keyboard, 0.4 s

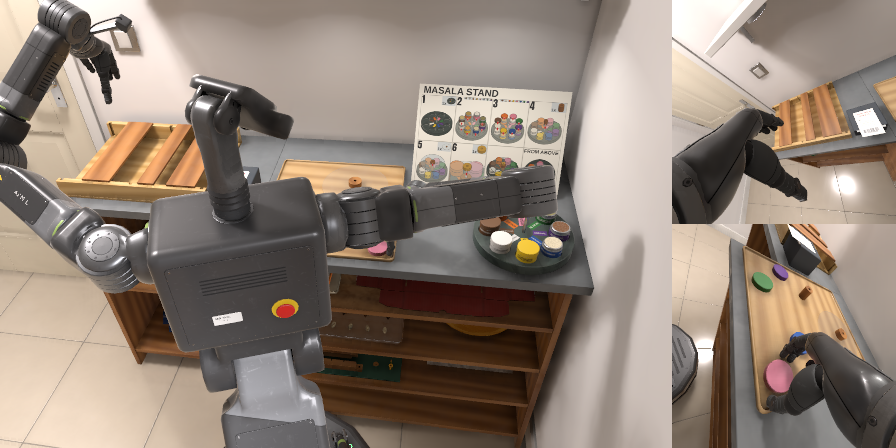R 63 1031 1083, 2 100 -2, -71 3 71, 63, tips 15 8 124, 24 85 125, 6 86 125, -10 40 66, -21 39 59. L -538 588 1169, 0 100 0, 18 0 -98, 96, tips 15 12 123, 21 -106 124, 4 -106 125, -13 -107 122, -28 -104 102. Base. Camera 1053, -3 66 75, 100 5 0

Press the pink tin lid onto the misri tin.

R> f2 x10 thumb 0 6 0 index 0 -5 -1 middle 0 -6 0
